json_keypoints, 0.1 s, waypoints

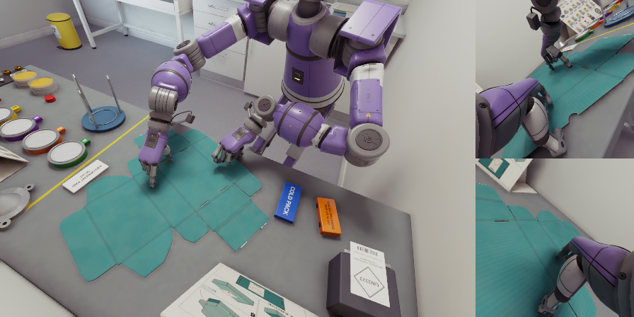R 663 -66 815, 1 1 -100, 90 44 1, 65, tips 15 -9 123, 15 98 126, 6 44 74, -10 40 66. L 473 36 808, 19 -3 -98, -97 16 -19, 34, tips 15 -12 109, 16 -79 109, 6 -43 74, -10 -40 66. Base. Camera 844 378 1378, -53 -42 -74, -68 73 8
{"right": {"points": [661.3, -67.2, 934.7, 624.5, -85.1, 814.1, 700.9, -47.8, 815.3], "thumb": [15.3, -8.9, 123.2], "index": [15.1, 98.3, 125.7], "middle": [6.0, 44.0, 74.0], "ring": [-10.1, 40.0, 66.2]}, "left": {"points": [450.5, 39.7, 926.0, 446.6, 40.7, 803.1, 499.0, 31.8, 813.3], "thumb": [14.9, -12.0, 108.9], "index": [15.6, -78.8, 108.8], "middle": [6.2, -43.4, 74.2], "ring": [-9.9, -40.1, 65.9]}, "base": [0.0, 0.0, 0.000]}

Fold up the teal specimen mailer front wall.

{"right": {"points": [659.2, -65.8, 926.6, 623.0, -83.2, 806.5, 695.9, -47.5, 806.8], "thumb": [18.9, -8.3, 123.4], "index": [17.6, 91.6, 127.0], "middle": [6.0, 43.9, 73.9], "ring": [-10.1, 40.0, 66.1]}, "left": {"points": [467.8, 38.4, 964.2, 466.7, 38.7, 841.6, 515.8, 31.4, 851.6], "thumb": [15.6, -14.8, 107.7], "index": [15.2, -78.7, 108.8], "middle": [6.2, -43.5, 73.9], "ring": [-9.9, -40.1, 65.7]}, "base": [-0.1, 0.2, 0.000]}
